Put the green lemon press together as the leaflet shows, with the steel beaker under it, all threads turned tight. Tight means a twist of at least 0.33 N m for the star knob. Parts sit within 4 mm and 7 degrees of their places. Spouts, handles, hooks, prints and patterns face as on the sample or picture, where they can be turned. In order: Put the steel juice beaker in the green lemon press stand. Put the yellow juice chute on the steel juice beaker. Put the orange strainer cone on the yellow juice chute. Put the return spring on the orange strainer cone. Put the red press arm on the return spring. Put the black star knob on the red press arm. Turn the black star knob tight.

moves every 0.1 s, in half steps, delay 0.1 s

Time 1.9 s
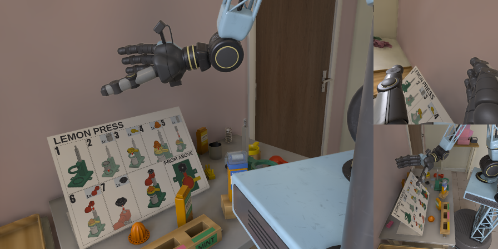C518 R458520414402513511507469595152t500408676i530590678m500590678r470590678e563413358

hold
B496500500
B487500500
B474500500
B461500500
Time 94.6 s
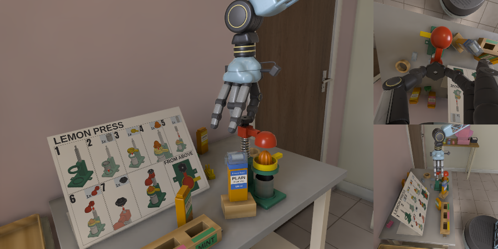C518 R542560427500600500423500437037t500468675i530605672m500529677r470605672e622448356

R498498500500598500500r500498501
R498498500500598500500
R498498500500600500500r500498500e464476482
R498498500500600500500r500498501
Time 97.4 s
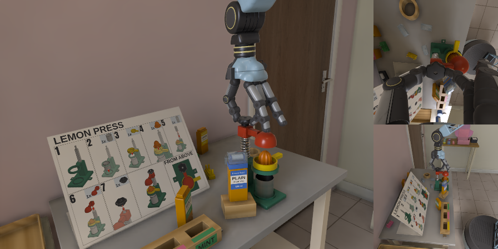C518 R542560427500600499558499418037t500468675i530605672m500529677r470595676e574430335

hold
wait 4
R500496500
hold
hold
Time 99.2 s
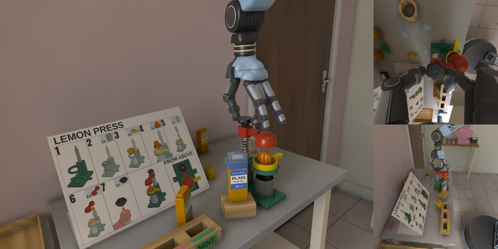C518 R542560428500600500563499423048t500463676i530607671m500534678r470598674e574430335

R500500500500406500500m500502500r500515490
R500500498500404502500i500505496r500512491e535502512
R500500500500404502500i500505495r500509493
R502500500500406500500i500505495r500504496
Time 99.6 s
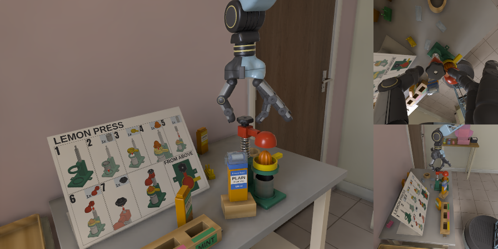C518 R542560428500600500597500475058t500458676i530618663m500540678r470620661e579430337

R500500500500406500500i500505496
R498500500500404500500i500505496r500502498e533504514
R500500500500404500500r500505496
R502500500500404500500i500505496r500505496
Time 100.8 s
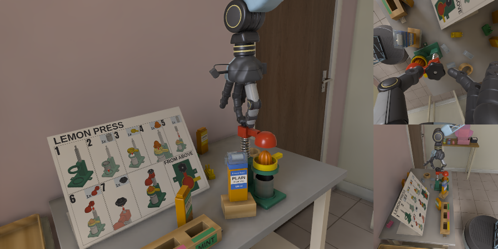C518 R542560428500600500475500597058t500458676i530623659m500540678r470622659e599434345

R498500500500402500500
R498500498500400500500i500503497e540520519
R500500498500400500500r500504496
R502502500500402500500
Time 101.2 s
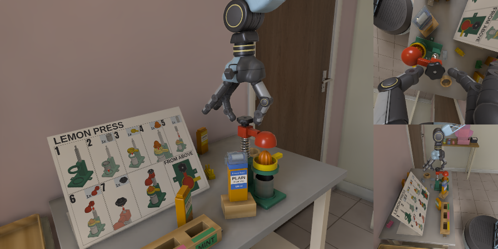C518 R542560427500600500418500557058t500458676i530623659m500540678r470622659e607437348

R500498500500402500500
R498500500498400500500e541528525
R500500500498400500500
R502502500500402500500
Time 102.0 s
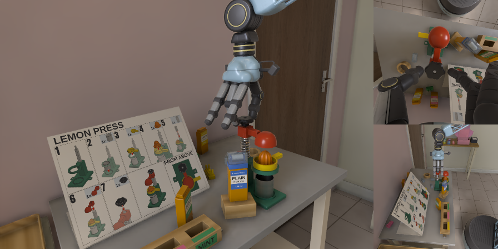C518 R542560427500600500431500428058t500458676i530622659m500540678r470622659e623448357

R500498498500404500500
R502500500500406500500
R502502500500406500500
R498500500500406500500t500501500i500502498m500499500r500503498e531544526
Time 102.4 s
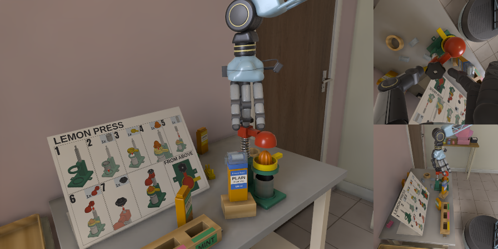C518 R542560427500600500493500400058t500458676i530622659m500540678r470622659e631456361

R500500500500420500500t500504500m500496500
R502502500500440500500t500506499i500501499m500491499r500501499
R500502500500466500500t500501500i500503497m500499500r500501499
R498500500500486500500t500501500m500499500
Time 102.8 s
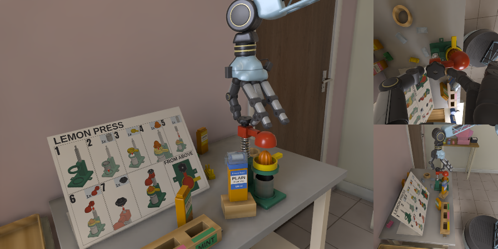C518 R542560427500600500548500412053t500461676i530621660m500537678r470624658e636463365

Ri500505496
hold
hold
Ri500501499
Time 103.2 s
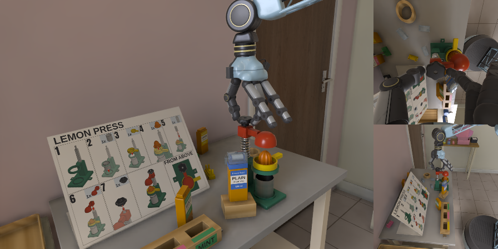C518 R542560427500600500553500415051t500462675i530624658m500536678r470624657e636464366

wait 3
R500502498t500502500m500498500
Rt500506500m500494500
R500502500500498500500t500509500m500491500
R500500500500502500500t500501500m500499500
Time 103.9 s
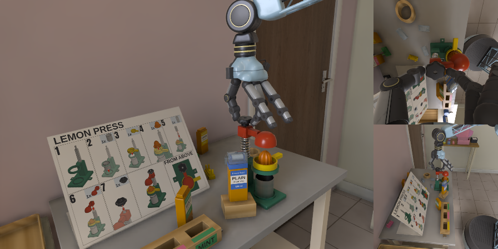C518 R542560427500600500553500415047t500463676i530625657m500534678r470624657e636464366

R500500500500518500500t500506498i500497503m500490497r500497502
R500500498500540500500t500517494i500494505m500473490r500493506
R500500500500566500500t500528490i500493506m500459482r500493506e481476488
R500500500500584500500t500529489i500493506m500459481r500492506
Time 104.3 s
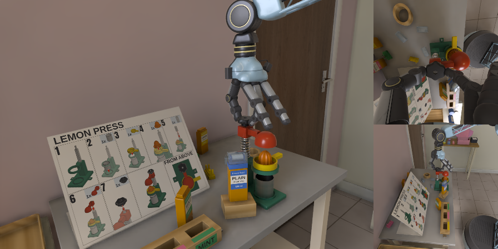C518 R542560427500600500542500409039t500467675i530623659m500529677r470622659e635462365

R500500500500594500500t500530489i500492506m500458481r500492506
R500498500500596500500i500492506r500492506
R500498498498596500500i500492506r500492505e468464480
R500498498500596500500i500492505r500492505
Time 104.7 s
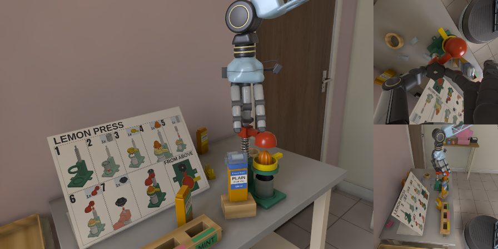C518 R542561427500600500480500402038t500468675i530613666m500529677r470612667e629455361

R500500498500598500500r500492505
R500498498500600498500i500497502r500492505e462466477
R500498498500600500500i500496502r500492504
R500500498500600500500
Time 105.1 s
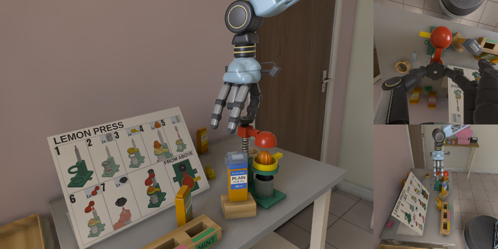C518 R542561427500600499422500438037t500468675i530606671m500529677r470603673e622448357

R500498498500600500500
R498500498498600500500i500496502r500497501
R498500498500598500500e462476481
R498500498500598498500i500496502
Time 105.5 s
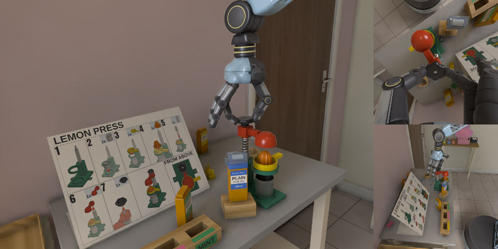C518 R542561428500600499400500504037t500468675i530602673m500529677r470597675e613441352

R498498498500600498500
R498500498500600500500
R498498498500600500500i500498501e466482484
R498498500500600500500
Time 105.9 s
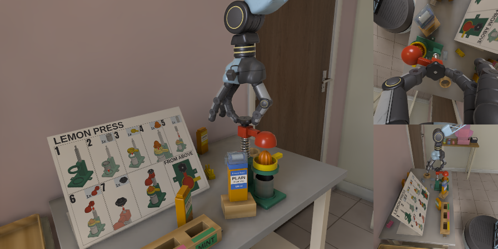C518 R542561428500600499427500568037t500468675i530598675m500529677r470595676e605437348

R498500500500600500500
R498498500500598498500
R498500500498598498500
R498500500500600500500e467492486
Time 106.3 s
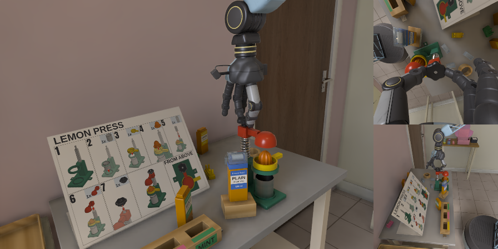C518 R542561428500600500489500599037t500468675i530597676m500529677r470595676e598434344

R498498500500600500500
R498500500500600500500
R498500500500598500500
R498498500500596500500
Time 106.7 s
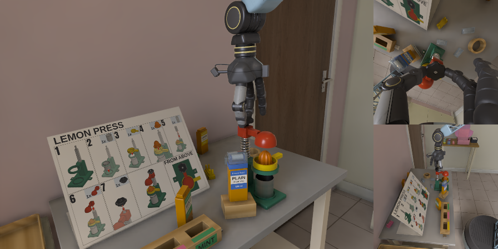C518 R543561427500600499556501583037t500468675i530597676m500529677r470595676e591432341

R500500500500594500500
R500500500500596500500e473496491
R500498500500596500500
R500500500498596500500
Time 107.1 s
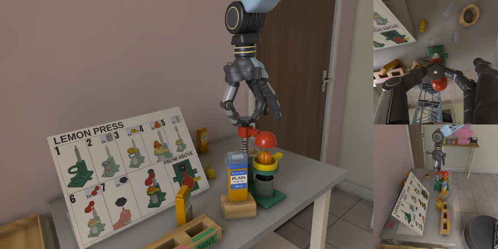C518 R542561427500600500596500529037t500468675i530597676m500529677r470595676e584430339

R500500500500594500500
R500498500500596500500
R500498500500596500500e475498491
R500500500500594500500
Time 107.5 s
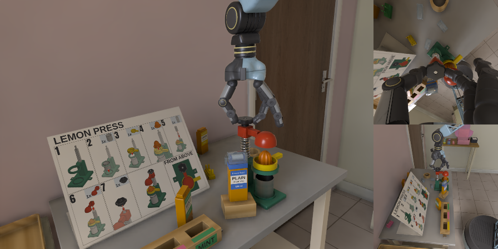C518 R542561427500600499593500462037t500468675i530597676m500529677r470595676e578430336

R500498500500580500500
R500498500500560500500
R502500500500536500500
hold
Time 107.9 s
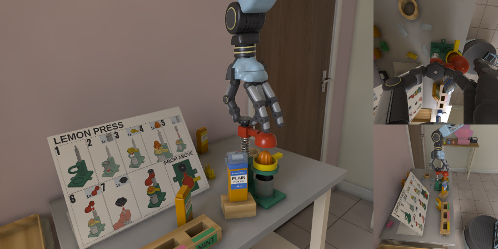C518 R542561427500600499557499418037t500468675i530597676m500529677r470595676e573430335

hold
R502498500t500525491i500499500m500463484
R502496500t500511497m500483495
Rt500499500i500501500m500500501
Ri500501500m500501500
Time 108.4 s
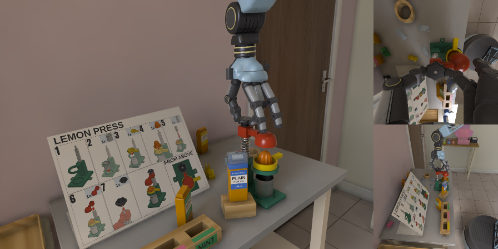C518 R542561427500600499552499415039t500468675i530596676m500529677r470595676e572430335

hold
R500500500500496500500t500500499m500500499
R500500498500482500500t500499500m500501500
R500500498500462500500t500494500i500506497m500506500r500507497
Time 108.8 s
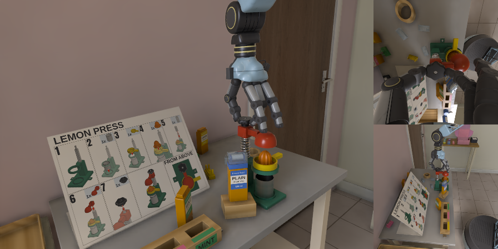C518 R542560427500600499554499416043t500466675i530597676m500531677r470595676e573430335

R502498500500434500500t500491500i500515491m500509500r500516491
R500500500500414500500t500490500i500520487m500507500r500517490e531502510
R500500500500406500500t500496501i500518487r500516490
R500500500500406500500i500513490r500514490
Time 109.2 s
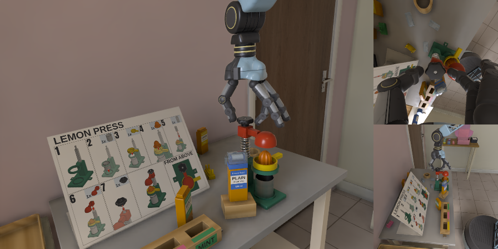C518 R542560427500600499587499451058t500457675i530612667m500539678r470610668e576430336

R500498500500404502500i500509493r500511491
R500500500500404502500t500501500r500508494
R502500500500404500500t500501500i500503498r500505496
R500500500500404500500e535504514
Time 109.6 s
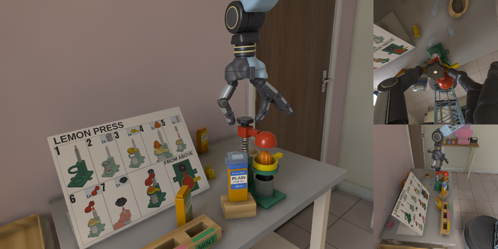C518 R543560427500600499599500517059t500458676i530624657m500539678r470623658e582430338

R498500500500404500500
R502500502500402502500i500501498
R500500500500400502500i500502498
R500500500500400500500i500503497
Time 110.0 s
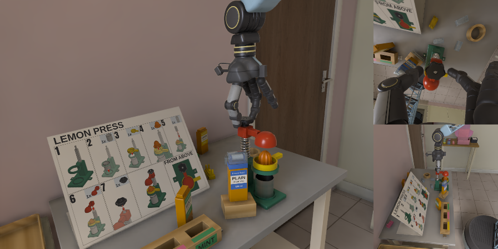C518 R542560428500600499565500576058t500458676i530622659m500539678r470625657e589431341

R500500500500402500500i500505496e536510516
R500500500500402500500
R500500500500402500500i500503497
R500500500498400500500i500500499
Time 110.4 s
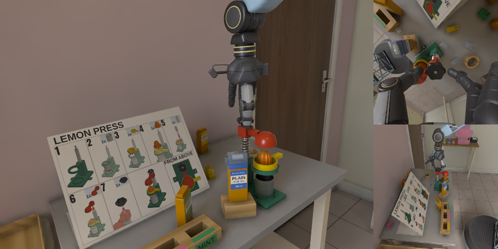C518 R542560428500600500500500600058t500458676i530625657m500539678r470625657e596433343

R498500500498400500500e540516521
R500500500500400502500
R500500500500402502500i500501500
R500500498500402500500i500500501
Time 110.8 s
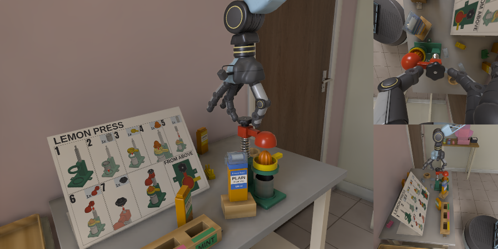C518 R542560428500600500435500576058t500458676i530624656m500539678r470625657e603436347

R498502500500402500500i500500501e540524521
R500500500500400500500
R502500500500400500500
R500500498498400500500
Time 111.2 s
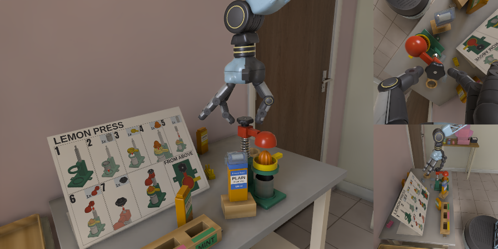C518 R542560427500600500401500515058t500458676i530624658m500539678r470625657e611440351

R498502498498402500500e541530525
R500500500500402500500
R500500500500402502500
R500500498500400500500e542536523
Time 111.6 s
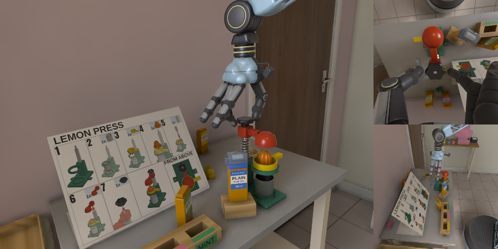C518 R542560427500600499415500447058t500458676i530623658m500539678r470625657e619445355

R502500500500400500500
R502500500500402500500
R500500500500404500500
R498502498500406500500e533542524
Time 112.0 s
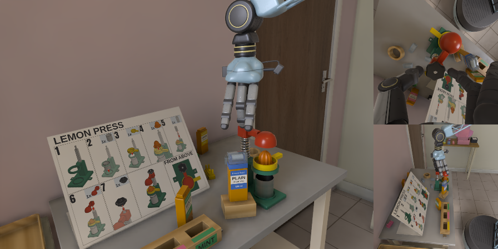C518 R542560427500600500469500405058t500458676i530623658m500539678r470625657e627453360

R500502498500406500500
R502500500500408500500t500501500m500499501
R502500500500422500500m500500501
R500500500500442500500t500507499i500500499m500490499r500498501e518530516
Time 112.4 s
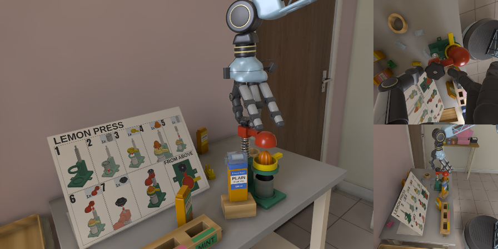C518 R542560427500600500534500406058t500458676i530623658m500539678r470625657e634461364

R498500500500468500500t500501500i500501499m500499500r500500499
R500500500500488500500t500502500m500497500r500500499
Rt500501500i500505496m500501500r500502499
Rr500501500
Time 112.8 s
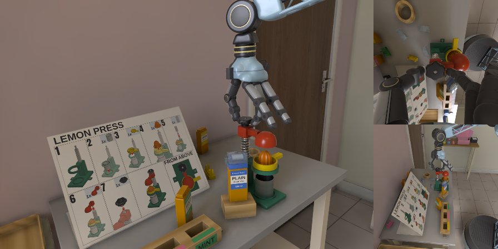C518 R542560427500600500553500415051t500461676i530622660m500536678r470624657e636465366

Rt500501500i500502498m500499500
R500500500t500504500m500495500r500499501
R500502502t500507500m500492500
Rt500510500m500495500
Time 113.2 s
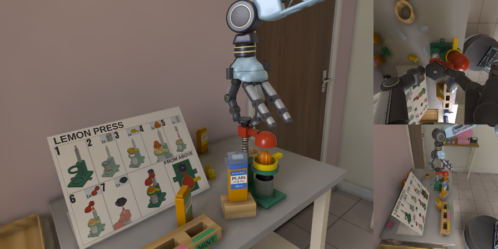C518 R542560427500600500553500415047t500463676i530624657m500533678r470625657e636465366

R500502500498502500500t500505500m500495500
R500500500498522500500t500503499m500492498
R500500500500546500500t500514495i500495504m500475491r500496503
R500500498500570500500t500525490i500493506m500460482r500493506
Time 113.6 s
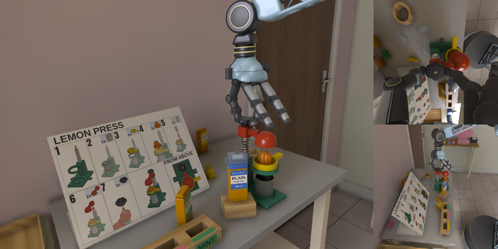C518 R542561427500600499544499410041t500467676i530624657m500530678r470625657e636464366

R500500498500584498500t500529489i500493506m500455479r500492507e474462481
R500500500500592498500t500530489i500492506m500456479r500492506
R498498500500596500500i500492506r500492506
R498498500500598500500i500492506r500492506e466462478
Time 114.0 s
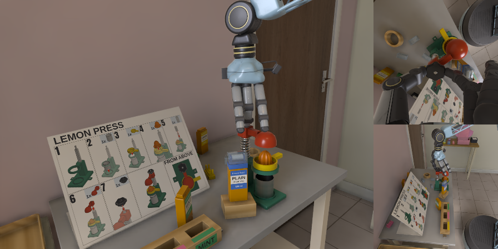C518 R542561427501600499486499401037t500468675i530615665m500529677r470615665e630457362

R500498500500598500500i500492505r500492505
R500498500500598500500i500492505r500492505
R498498500500598498500i500493504r500496503e462466477
R498498500500598498500i500492504r500495503
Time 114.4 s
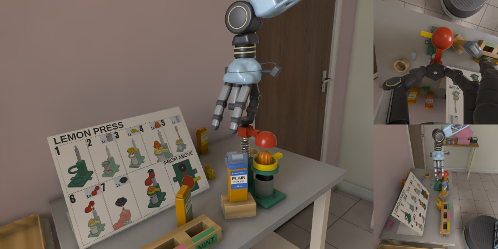C518 R542561427500600499425499434037t500468675i530606671m500529677r470606671e623449358

R498500500500598500500
R500498500502598500500i500494503r500499500
R500498500500598500500i500494502r500499500e462474479
R500498500500598498500i500495502r500499500
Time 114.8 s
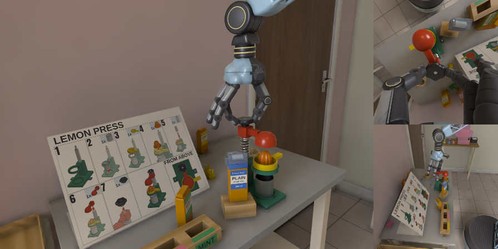C518 R542561427500600499400500497037t500468675i530598675m500529677r470603673e615443353

R500498500500598500500r500496502
R500498500500598498500e462480483
R500498500500598500500r500496502
R500498502500598500500
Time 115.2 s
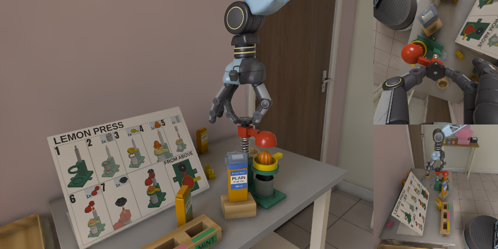C518 R542561428500600499422501562037t500468675i530594676m500529677r470600674e607438349

R500498500500598498500
R500498502500598498500
R500498500500598498500r500498501e467488486
R500498500500598500500
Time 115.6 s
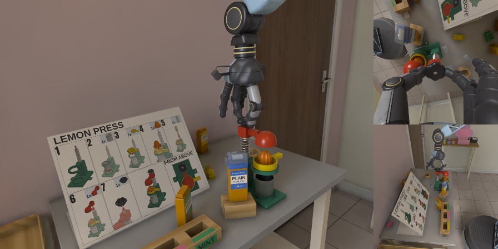C518 R542561428500600499480501598037t500468675i530594676m500528677r470597675e599435345

R500500500500598500500
R500498500500598500500
R500498500500598500500
R500498500500598500500
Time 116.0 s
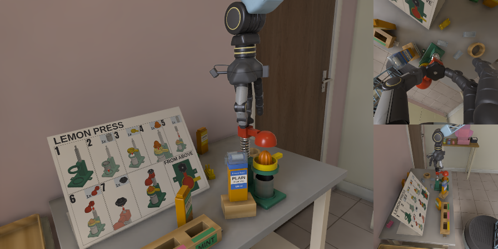C518 R542561428500600499548501588037t500468675i530594676m500528677r470596676e593432343

R500498500500598498500e469496488
R500498500498598498500
R500498500500598500500
R500500500500598500500
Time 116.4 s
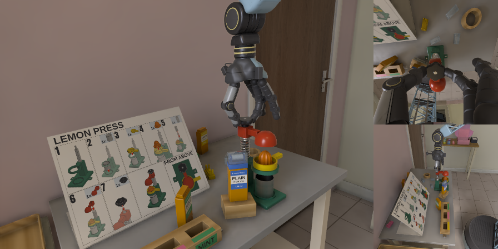C518 R543561428500600499593500537037t500468675i530594676m500528677r470596676e586431340

R500498500500598500500
R500498500500586500500
R500498500500570500500
R500498500500544500500
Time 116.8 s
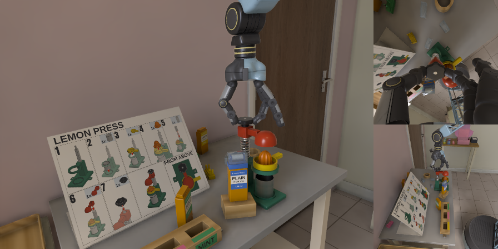C518 R543561427500600499596500473037t500468675i530594676m500529677r470596676e579430337

hold
hold
hold
hold
R500498500500532500500e496498500
